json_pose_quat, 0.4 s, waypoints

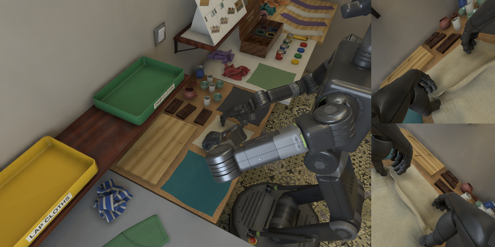R 386 -86 14, 2 3 -100, 98 20 2, 80, tips 16 -4 124, 22 91 125, 4 92 125, -13 92 122, -28 93 107. L 403 92 15, 2 -3 -100, -98 19 -3, 24, tips 15 -26 124, 21 -65 125, 4 -65 125, -13 -65 122, -27 -66 110. Base. Camera 109 885 1047, 34 -60 -72, -87 -49 0
{"right": {"position": [0.386, -0.086, 0.014], "rotation": [0.003, -0.633, -0.774, -0.016], "gripper": 0.080, "thumb": [0.016, -0.004, 0.124], "index": [0.022, 0.091, 0.125], "middle": [0.004, 0.092, 0.125], "ring": [-0.013, 0.092, 0.122], "little": [-0.028, 0.093, 0.107]}, "left": {"position": [0.403, 0.092, 0.015], "rotation": [0.000, -0.635, 0.772, -0.019], "gripper": 0.024, "thumb": [0.015, -0.026, 0.124], "index": [0.021, -0.065, 0.125], "middle": [0.004, -0.065, 0.125], "ring": [-0.013, -0.065, 0.122], "little": [-0.027, -0.066, 0.110]}, "base": [0.000, 0.000, 0.000]}

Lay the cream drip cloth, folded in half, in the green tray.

{"right": {"position": [0.383, -0.086, 0.010], "rotation": [0.002, -0.633, -0.774, -0.016], "gripper": 0.076, "thumb": [0.015, 0.001, 0.125], "index": [0.021, 0.092, 0.125], "middle": [0.004, 0.093, 0.125], "ring": [-0.013, 0.090, 0.122], "little": [-0.028, 0.092, 0.108]}, "left": {"position": [0.401, 0.093, 0.012], "gripper": 0.010, "thumb": [0.015, -0.034, 0.122], "index": [0.020, -0.062, 0.124], "middle": [0.004, -0.064, 0.124], "ring": [-0.013, -0.064, 0.122], "little": [-0.027, -0.066, 0.109]}}
